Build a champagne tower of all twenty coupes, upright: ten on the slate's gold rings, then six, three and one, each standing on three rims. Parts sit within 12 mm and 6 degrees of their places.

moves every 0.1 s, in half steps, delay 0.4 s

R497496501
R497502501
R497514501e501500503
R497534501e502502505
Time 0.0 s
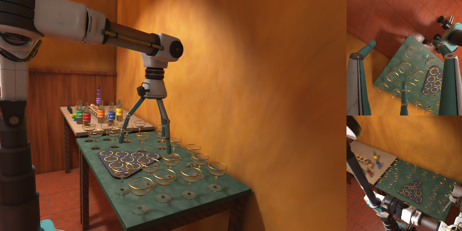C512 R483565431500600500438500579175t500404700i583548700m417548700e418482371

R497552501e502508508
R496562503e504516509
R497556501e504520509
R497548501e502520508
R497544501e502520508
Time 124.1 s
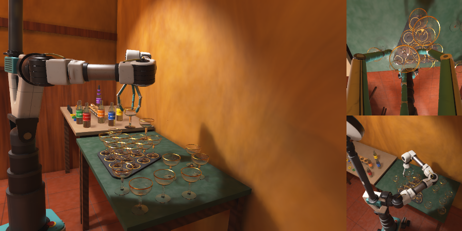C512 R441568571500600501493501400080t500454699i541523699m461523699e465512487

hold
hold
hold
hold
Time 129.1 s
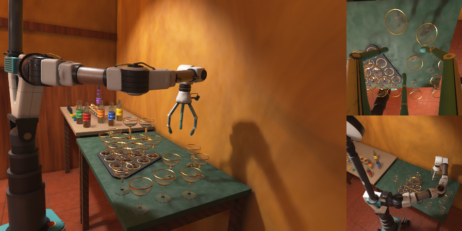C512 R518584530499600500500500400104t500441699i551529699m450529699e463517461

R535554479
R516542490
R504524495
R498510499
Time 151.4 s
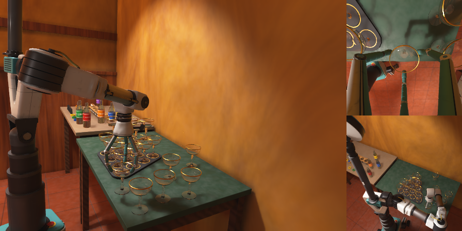C512 R451609475500600500502500400079t500454699i540523699m460523699e415512398

R478364559e549506529
R476376568e567512544
R474390577
R471410587
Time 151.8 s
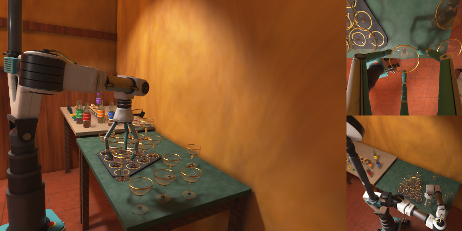C512 R450592480500600500502500400079t500454699i540523699m460523699e417512399

R469430596
R465450608
R462466618
R459480628
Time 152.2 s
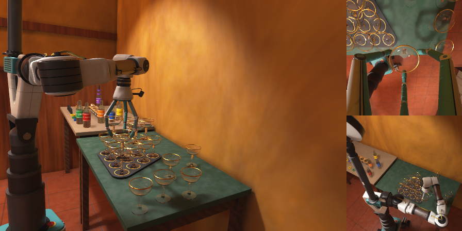C512 R447573491500600500502500400079t500454699i540523699m460523699e429514407

R455488636
R453496642
R453504642e574504654
R454514635e558504646
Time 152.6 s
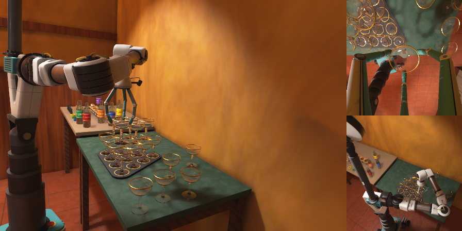C512 R442565508500600500502500400079t500454699i540523699m460523699e447513426

R457522622e542504631
R466532593
R476540565
R485540534
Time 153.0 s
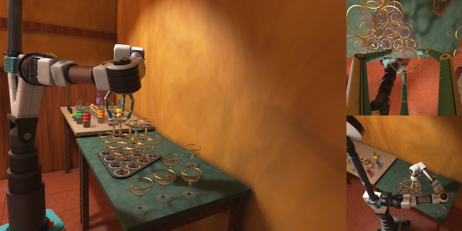C512 R435565530500600499502499400079t500454699i540523699m460523699e460514452

R492534514
R495522503
hold
R497502500
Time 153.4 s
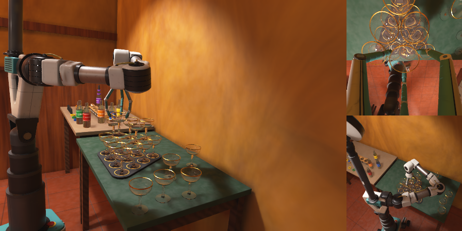C512 R431571545500600499502499400079t500454699i540523699m460523699e464516466

hold
hold
hold
hold
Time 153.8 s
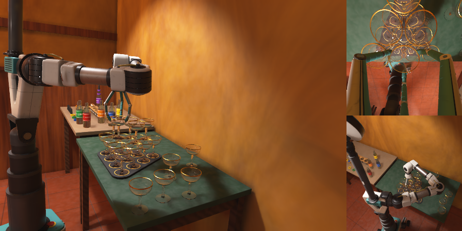C512 R430575546500600500502500400079t500454699i540523699m460523699e464517466

R496506502
R498516503
R496522505
R498524503
R496520502
R497516500
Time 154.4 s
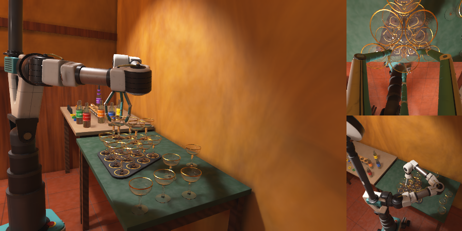C512 R430576546500600500502500400079t500454699i540523699m460523699e464517466

R496510499
hold
hold
Rt500508499i489493498m510494498
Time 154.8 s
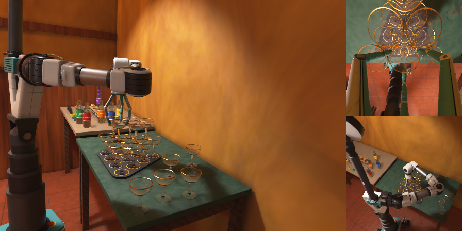C512 R430580547500600500502500400079t500454699i540523699m460523699e464519466

R497498500t500503500i496498500m503498500
Rt500499500i500501500m499500500
Rt500499500i501501500m499501500
R497496500t500498500i502501500m499501500
R497494500t500498500i502501500m498501500
R497484500t500495500i504502500m496502500
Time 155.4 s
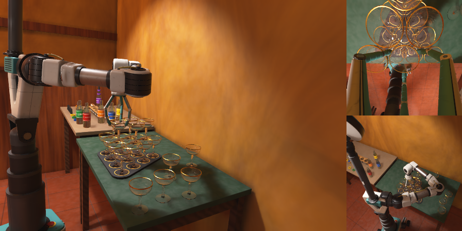C512 R430580547500600500502500400081t500453699i541524700m460524699e464519466

R497472498m496502500
R503458490
R513448480t500498500i502501500m498501500
R533448455t500494500i505503500m494503500
R553454430i505503500
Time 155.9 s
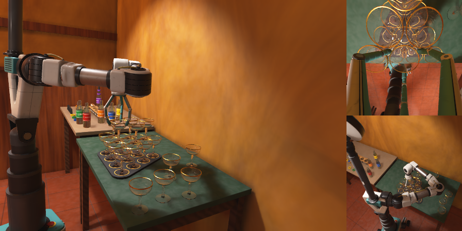C512 R430579547500600500502500400089t500449699i544526699m456525699e464519466

R571468408m496502500
R581482396
R586498389
R587510388
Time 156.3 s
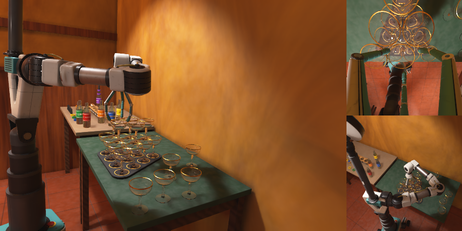C512 R434572543500600500502500400099t500444699i548528699m452528699e462516459

R588520386
R588528386
R588534386
R587538388
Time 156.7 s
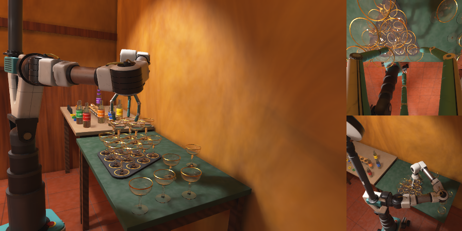C512 R447570527500600500502500400103t500442699i550529699m450529699e454515438

R587540388e431494417
R587542388
R586542389
R586544389
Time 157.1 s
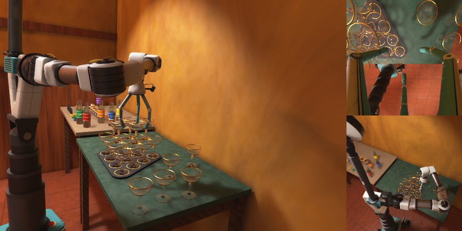C512 R461574509500600500502500400103t500442699i550529699m450529699e443514421

R586546389
R585548391
R577550397e473500476
R568552408
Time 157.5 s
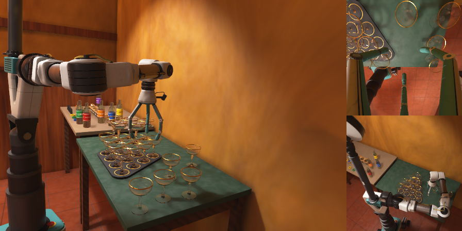C512 R475582491499600500502500400103t500442699i550529699m450529699e434513411

R555556428
R540560447
R522552469
R510538485
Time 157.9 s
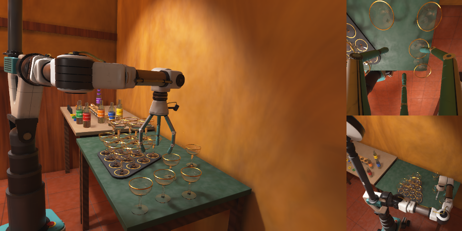C512 R489590474499600500502500400103t500442699i550529699m450529699e429512407

R499522494501500498500
hold
R497502500
hold
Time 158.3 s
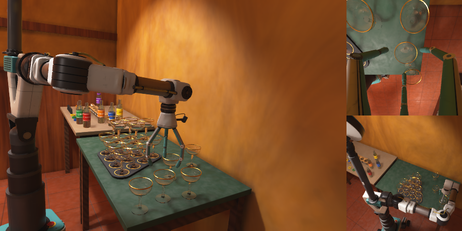C512 R495599466499600500502500400103t500442699i550529699m450529699e429512407

hold
hold
hold
hold
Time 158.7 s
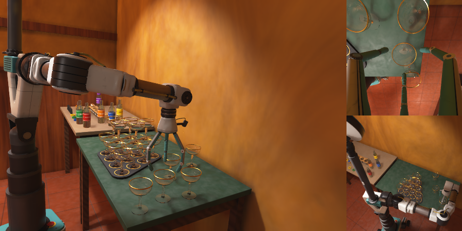C512 R496601466500600500502500400103t500442699i550529699m450529699e429512407

R496496502
hold
hold
R497496500
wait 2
R497508500
R497520500
R497538500
R497548500
R496544499
R496534499t500503500i498498500m503499500
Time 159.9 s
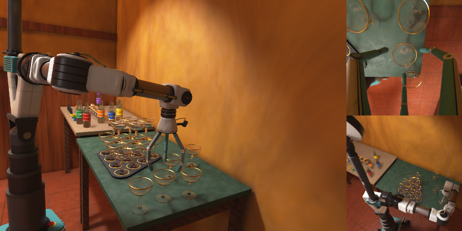C512 R496602466500600500502500400103t500442699i550529699m450529699e429512407

R497518500t500509500i493496500m507496500
R497508500t500513500i490494500m511494500
R497502500t500511500i489494500m510494500
Rt500504500i495497500m505497500
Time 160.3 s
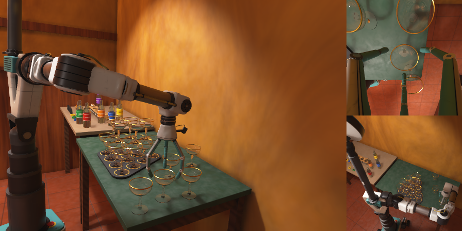C512 R496610466500600500502500400103t500442699i550529699m450529699e430513408

Rt500507499i490494499m510494499
Rt500512499i484491498m516491498
hold
Rm515491498
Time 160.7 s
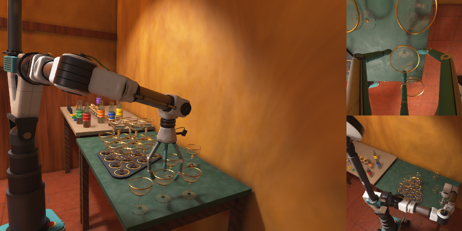C512 R496611466500600500502500400083t500453699i542524700m458524699e431513409

R497496500i485491498
R497486500
R496472502
R490448510e492506494
R477428523
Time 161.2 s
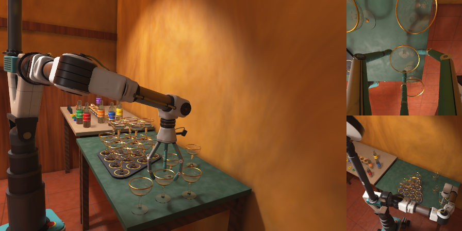C512 R496611466500600500502500400081t500454699i541524699m459524699e431513409

R459414544
R442412563
R428414578
R420418587
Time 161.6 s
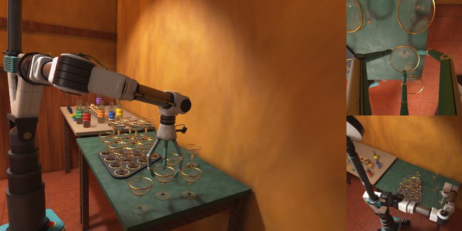C512 R495605467500600500502500400081t500454699i541524699m459524699e429513408

R416420592
R414422595
R414422595499500502500
R413424597
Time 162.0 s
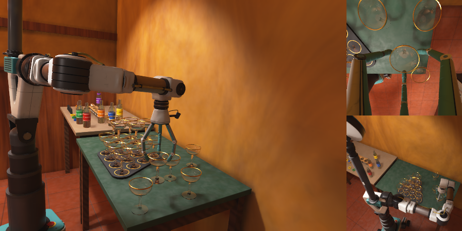C512 R485592478501600500502500400081t500454699i541524699m459524699e429512408

R413426597
R410428597
R410432597
R410436597
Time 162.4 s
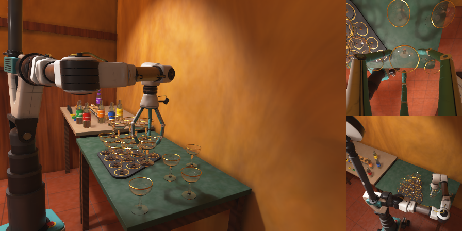C512 R472580493500600500502500400081t500454699i541524699m459524699e435513412

R415448593
R419462589
R426486579e548500574
R433508572e538500564
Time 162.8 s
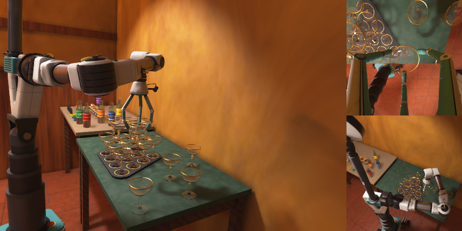C512 R458570509500600500502500400081t500454699i541524699m459524699e445514423

R448528553
R463542537
R479542519
R488536508
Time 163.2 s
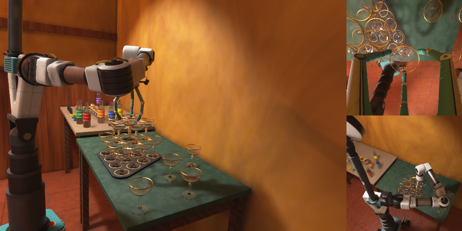C512 R447566522500600500502500400081t500454699i541524699m459524699e454514437

hold
R496510499
hold
hold
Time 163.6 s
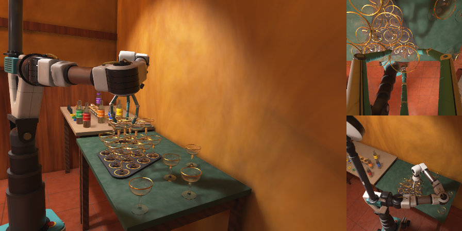C512 R443573527500600500502500400081t500454699i541524699m459524699e456516441

Ri486490498m516491498
hold
R497498500
R496506502
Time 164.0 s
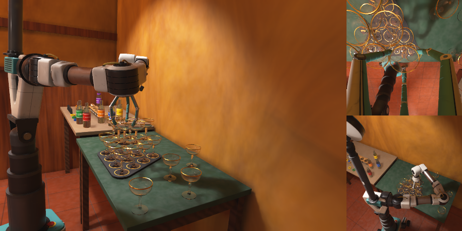C512 R442575527500600500502500400081t500454699i541524699m459524699e456516441

R498514503
R498522503
R499524502
R497520500
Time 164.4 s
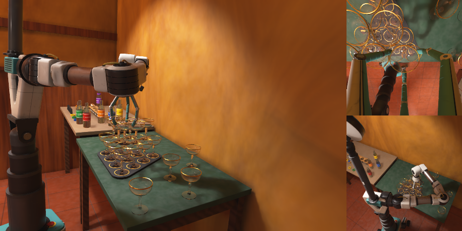C512 R442575527500600500502500400081t500454699i542523699m460524699e456516440

R497516500
hold
hold
R497500500
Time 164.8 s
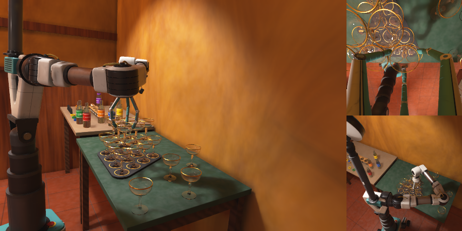C512 R443579527500600500502500400081t500454699i542523699m460524699e456517440

Ri484491498m514491498
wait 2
Rt500506499i492495499m507495499
R497498500t500499500i500499500m501500500
Ri501500500m499501500
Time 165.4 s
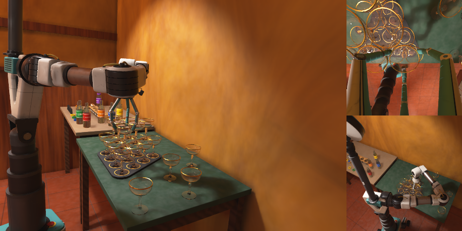C512 R443580527500600500502500400081t500454699i541523699m459524699e455517440

R497496500t500499500i502501500m499501500
Rt500498500i502501500m498501500
R497494500t500497500i502501500m498501500
R497484500t500496500i503502500m497502500
R497470500
R506452502i501501500m498501500
R521440506t500498500i501501500m498501500
R547444515t500494500i505503500m495503500
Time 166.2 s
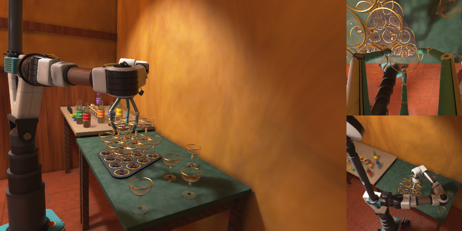C512 R443580527500600500502500400088t500450699i544525699m456526699e455517440

R575456524500498500500
R602478533500494500500
R621500538500490500500i501501500
R632518539500486500500e514502534
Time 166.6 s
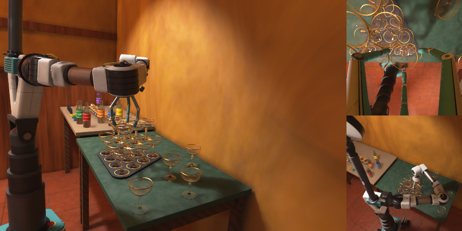C512 R445573528500600500502500400094t500447699i546526699m454527699e456516442

R637528540500484497500
R638534541500482497500
R638540541501482496500
R638544541502482497500
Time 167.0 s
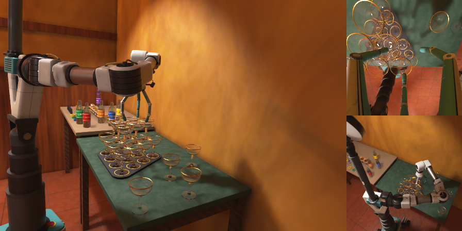C512 R461570533499600500505500400103t500442699i551529699m450529699e459516447

R638544541502482497500
R637544540501480498500
R637546540500480497500
R637548540500480497500
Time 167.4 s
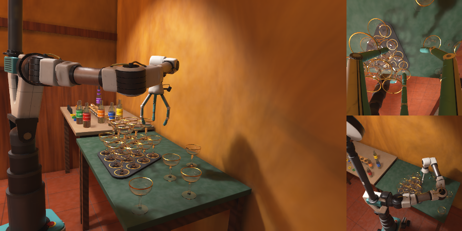C512 R483576539499600500515500401103t500442699i550529699m450529699e461517456

R634550541501482496500
R625550539501484496500
R612552536501486496500
R588558527501488496500
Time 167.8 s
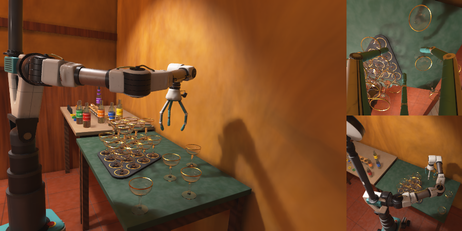C512 R506583546498600500525500403103t500442699i551529699m450529699e464520470

R563560520
R537554512
R516542505
R504524501
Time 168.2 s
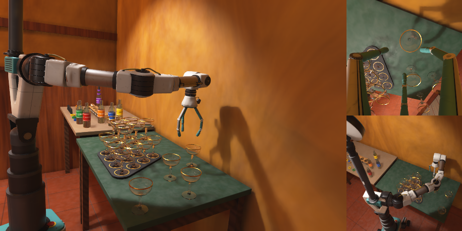C512 R526591552499600500534500406103t500442699i551529699m450529699e465521488

R498510499
hold
hold
hold
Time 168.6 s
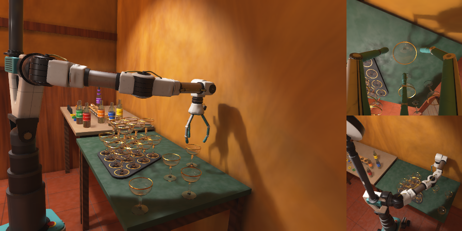C512 R533600554500600500536500407103t500442699i550529699m450529699e464524495

hold
hold
hold
R493496499
hold
